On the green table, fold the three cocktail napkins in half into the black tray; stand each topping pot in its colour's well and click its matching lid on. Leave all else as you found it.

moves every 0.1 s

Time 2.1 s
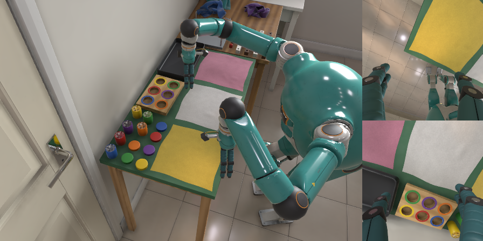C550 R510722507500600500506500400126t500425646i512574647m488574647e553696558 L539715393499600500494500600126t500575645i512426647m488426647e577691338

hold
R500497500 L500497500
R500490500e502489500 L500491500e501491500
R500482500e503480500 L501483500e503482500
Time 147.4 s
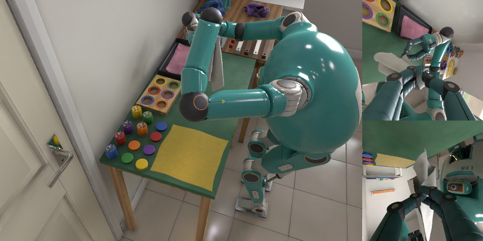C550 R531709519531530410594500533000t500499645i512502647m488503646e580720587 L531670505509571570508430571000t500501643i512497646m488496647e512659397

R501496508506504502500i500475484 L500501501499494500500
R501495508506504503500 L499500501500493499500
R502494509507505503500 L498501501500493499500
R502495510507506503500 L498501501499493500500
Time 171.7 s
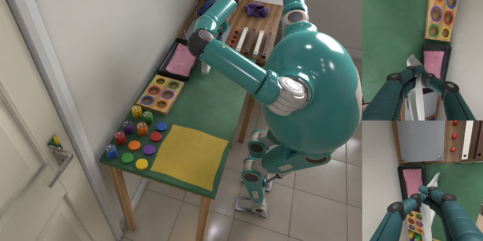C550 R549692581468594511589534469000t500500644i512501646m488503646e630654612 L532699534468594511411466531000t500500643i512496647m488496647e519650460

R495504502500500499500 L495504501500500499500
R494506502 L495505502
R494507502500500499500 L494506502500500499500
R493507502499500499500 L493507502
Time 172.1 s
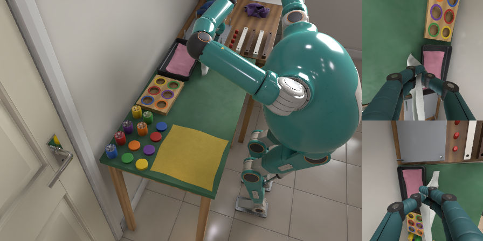C550 R546695582469595511589533469000t500500644i512501646m488503646e627655613 L530702535469594511411467531000t500500643i512496647m488496647e518651460

R492507503499500499500 L492508502499500499500
R492508503500500498500 L491508503
R491508503500500498500 L491508504500500498500
R490508503 L490508503500500498500
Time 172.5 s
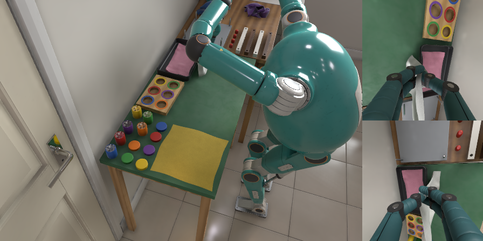C550 R542698584472595510590530469000t500500644i512501646m488503646e623657613 L526705536471595510410470531000t500500643i512496647m488496647e517654460

R490509504500500499500 L489509503
R489508504499500498500 L489508504500500499500
R488507504499500498500e489502500 L489508504499500498500
R487507504 L488508504
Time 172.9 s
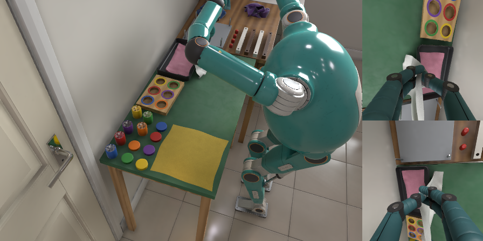C550 R537702585474596509591527468000t500500644i512501646m488503646e618659613 L521709538474596509409472532000t500500643i512496647m488496647e517657460

R487507504 L487507504500500499500
R487508505500500499500 L487507505
R486507505 L486506505
R485506505 L485507505500500500500
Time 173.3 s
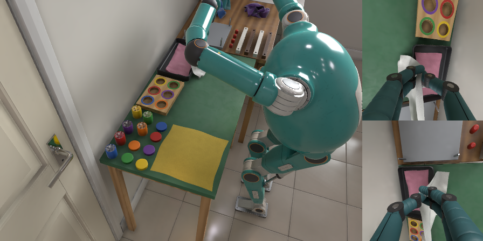C550 R531705587475596509591526469000t500500644i512501646m488503646e613662613 L515711540474596509409473532000t500500643i512496647m488496647e517660461

R485506505500500500500 L485506505
R485506505500500499500 L485506505500500499500
R484506505 L485506505
R484505505 L484506505
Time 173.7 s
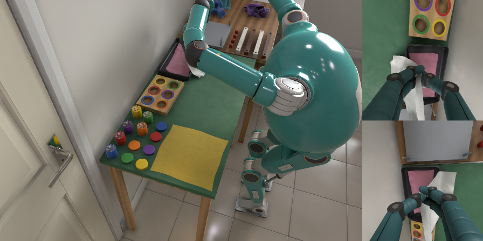C550 R524708590476597508592525469000t500500644i512501646m488503646e607664612 L508714542476597509409474532000t500500643i512496647m488496647e517662463

R485505506500500500500 L484506505500500500500
R485506506 L484506505
R484506505 L485506505500500499500
R485506505 L485506505
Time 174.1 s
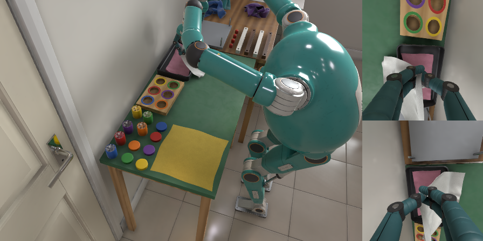C550 R517710592477597508592525469000t500500644i512501646m488503646e601667611 L501717545477597508408475532000t500500643i512496647m488496647e518665465

R485506505 L485506505500500501500
R486506505 L486506505
R486506505500500501500 L486506505
R486506505501500502500 L486506505501500502500
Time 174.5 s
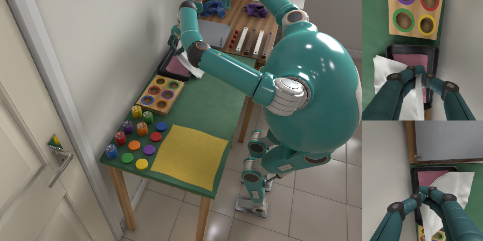C550 R511713594476597508591526469000t500500644i512501646m488503646e596669610 L495719547476597508409474532000t500500643i512496647m488496647e519667468

R487506504 L487506504e502501505
R488506504501500501500e493501498 L488505504501500502500e503499505
R488506504501501502500 L488504504
R489504504 L488504504
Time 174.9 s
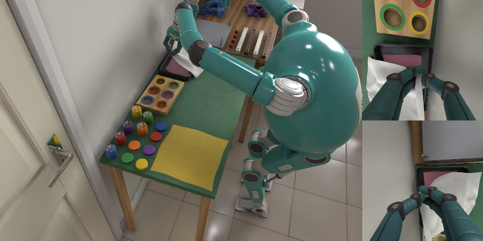C550 R506715596474596510591528468000t500500644i512501646m488503646e593670609 L489721549474596509409472532000t500500643i512496647m488496647e521667470

R490506504500500501500 L489506503500500501500
R489505504 L490505504501500502500
R490504504501500502500 L491505503
R491503503 L491504503500500501500
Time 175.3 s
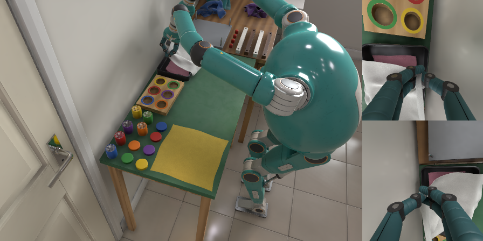C550 R501717598472595510590530469000t500500644i512501646m488503646e590672607 L485724550472595510410470532000t500500643i512496647m488496647e522669472

R492504502 L492503503500500501500
R493504502500500501500 L493503503
R494503502 L494503502500500501500
L496502501
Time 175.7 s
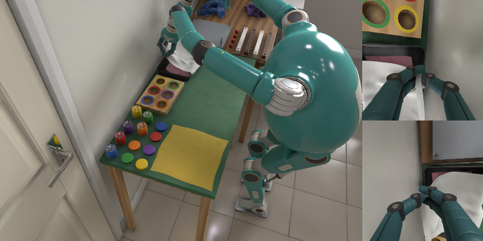C550 R498719599471595510590530469000t500500644i512501646m488503646e588673606 L482725552471595510410469532000t500500643i512496647m488496647e524671475

hold
hold
hold
hold
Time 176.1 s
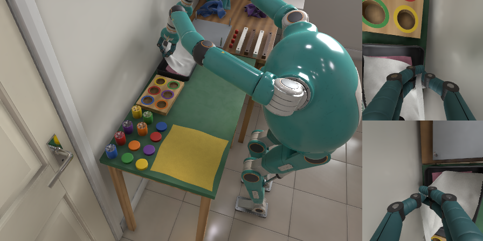C550 R498719599471595510590531469000t500500644i512501646m488503646e588673606 L482725552471595510410469532000t500500643i512496647m488496647e525671476

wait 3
R499498500 L500498500
R499495500 L500497500501500501500
R499493500501500501500 L499496500
R500493500 L499495500
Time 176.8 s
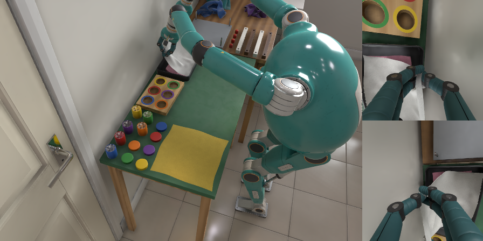C550 R498717599471595510590531469000t500500644i512501646m488503646e588673606 L481724552470595511411468531000t500500643i512496647m488496647e524670475

R500492500500500501500 L500494500500500501500
R499492500500500501500 L500494500
R499491500 L499494500
R499491500500500501500 L499494501501500501500
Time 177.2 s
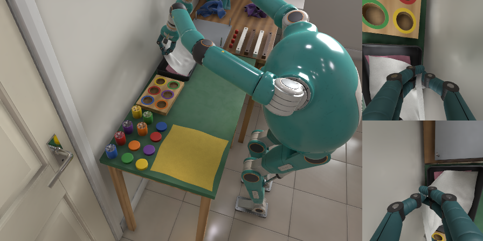C550 R498713599469595511589532469000t500500644i512501646m488503646e588671606 L481721552469595511411467531000t500500643i512496647m488496647e524669475

R499492500 L499495501
R499493500501500501500 L499495500500500501500
R499494499 L500496500
R500495500 L500497500
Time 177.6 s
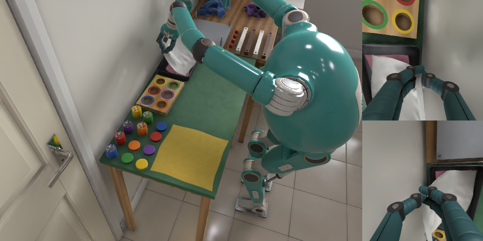C550 R497710599468594511589534469000t500500644i512501646m488503646e588670606 L481719552468594511411466531000t500500643i512496647m488496647e524668475

R500497500 L500498500
hold
hold
hold
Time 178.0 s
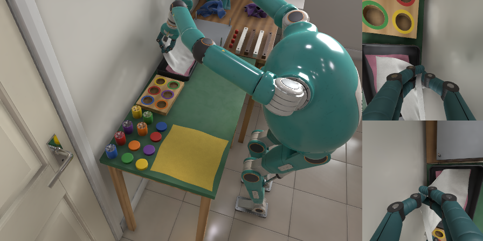C550 R497710599468594511589534469000t500500644i512501646m488503646e588670606 L481718552468594511411466531000t500500643i512496647m488496647e524668475

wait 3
R500503500 L499502500
R500505501 L499505500
R500507501 L500506501
R501508501 L500506501500500499500
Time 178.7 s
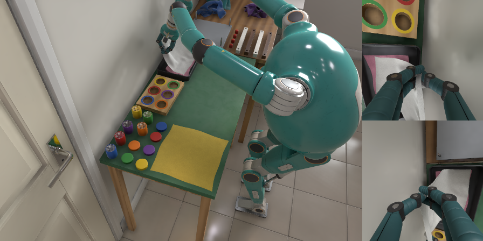C550 R497712599468594511589534469000t500500644i512501646m488503646e588671606 L481720552468594511411466531000t500500643i512496647m488496647e524669475

R501508501499500499500 L500507501
R501509501 L500507501
R501510501500500499500 L500508501500500499500
R501510501500500499500 L500508501
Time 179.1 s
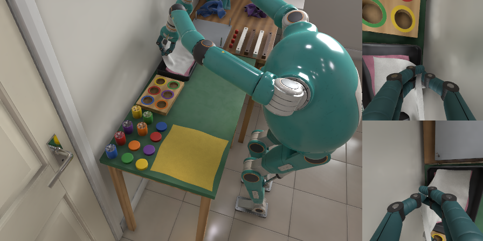C550 R498716599470595511589532469000t500500644i512501646m488503646e588672606 L481723552469595511411467531000t500500643i512496647m488496647e525671476

R501510500 L501508501499500499500
R502510500500500499500 L501508500
R502510501 L502508500
R502510501 L503508500
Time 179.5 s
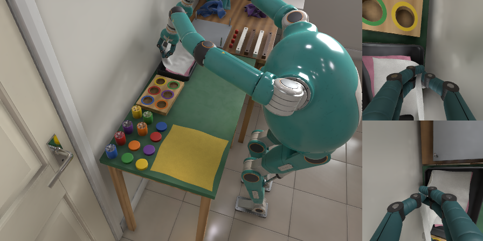C550 R498720600471595510590531469000t500500644i512501646m488503646e588674607 L481727553470595510410469532000t500500643i512496647m488496647e526673477

R505511500 L504508499
R507511499e506499503 L506508499
R508510498 L508508498
R509509499 L509507498
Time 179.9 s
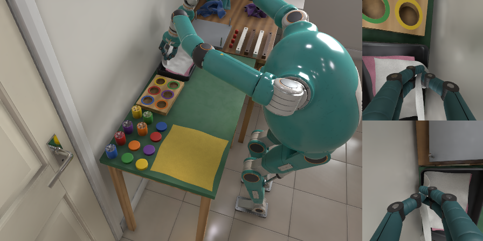C550 R501724599471595511590531469000t500500644i512501646m488503646e591674608 L484730552470595510411468532000t500500643i512496647m488496647e524674475

R510511498 L509508498
R510510498 L509507498
R510510498 L508507497
R510509498 L508507498
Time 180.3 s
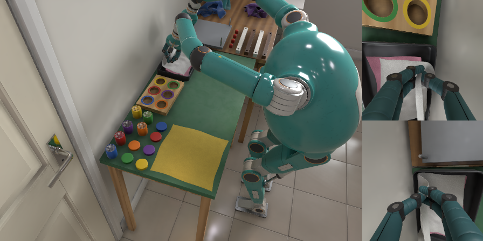C550 R505729598471595511590531469000t500500644i512501646m488503646e595676610 L488734551470595510411468532000t500500643i512496647m488496647e522675472

R509509498 L509507498500500499500
R509509498 L509507498
R510510497 L508506498e497499496
R510510497499500499500 L508506497
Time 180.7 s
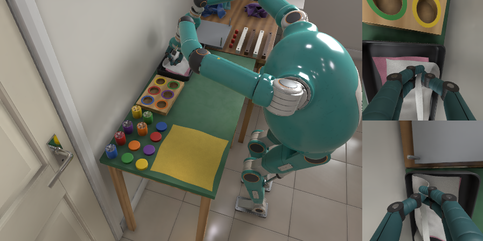C550 R509733597471595511590531469000t500500644i512501646m488503646e599677611 L492737550471595510410469532000t500500643i512496647m488496647e521676471

R509509498 L509506497
R509508498500500500500 L508506498
R509508497 L508506498
R509508497 L508505497
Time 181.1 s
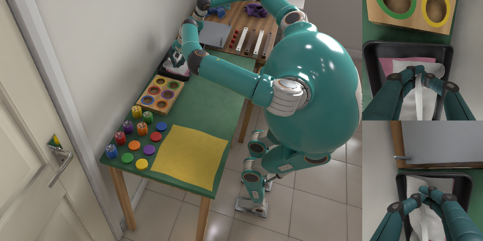C550 R513737596471595510590531469000t500500644i512501646m488503646e602677612 L495740549471595510410469532000t500500643i512496647m488496647e520677469

R509508497 L507505497
R508508497 L507505497
R508507498 L507505498
R508507498 L507505498
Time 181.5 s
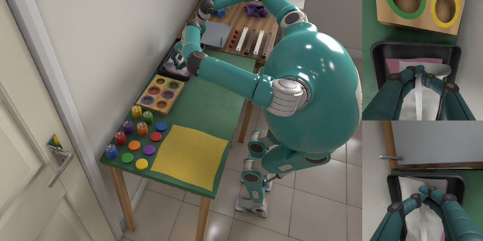C550 R517741595471595510590531469000t500500644i512501646m488503646e604678613 L498742548471595510410469532000t500500643i512496647m488496647e519678468

R507506498 L507504498
R506505498 L506504498
R506505498 L505503498
R506505498 L505503498
